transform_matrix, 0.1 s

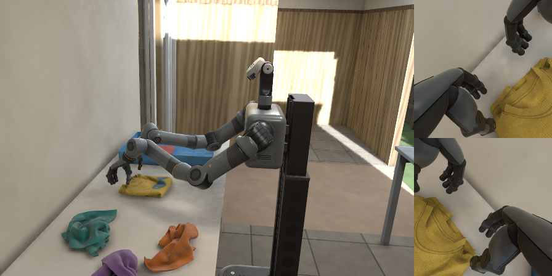R 704 -104 869, -3 -1 -100, 97 23 -3, 50, tips 17 13 123, 27 80 125, 6 80 125, -16 80 121. L 713 56 865, -3 1 -100, -97 25 4, 51, tips 16 -13 123, 27 -81 125, 6 -81 125, -16 -81 121. Base. Camera 182 1627 1605, 7 -95 -30, -100 -9 3
right matrix: -0.226 0.974 -0.031 0.704 0.974 0.225 -0.006 -0.104 0.002 -0.031 -1.000 0.869; gripper: 0.050; thumb: 0.017 0.013 0.123; index: 0.027 0.080 0.125; middle: 0.006 0.080 0.125; ring: -0.016 0.080 0.121
left matrix: -0.247 -0.968 -0.035 0.713 -0.969 0.247 0.010 0.056 -0.001 0.036 -0.999 0.865; gripper: 0.051; thumb: 0.016 -0.013 0.123; index: 0.027 -0.081 0.125; middle: 0.006 -0.081 0.125; ring: -0.016 -0.081 0.121
base: 0.000 0.000 0.000

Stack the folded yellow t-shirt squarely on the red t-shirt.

right matrix: -0.226 0.972 -0.066 0.699 0.974 0.225 -0.014 -0.102 0.001 -0.067 -0.998 0.859; gripper: 0.049; thumb: 0.017 0.014 0.123; index: 0.027 0.079 0.125
left matrix: -0.247 -0.966 -0.070 0.708 -0.969 0.247 0.019 0.056 -0.001 0.072 -0.997 0.856; gripper: 0.054; thumb: 0.016 -0.011 0.123; index: 0.027 -0.083 0.125; middle: 0.006 -0.083 0.125; ring: -0.016 -0.082 0.121
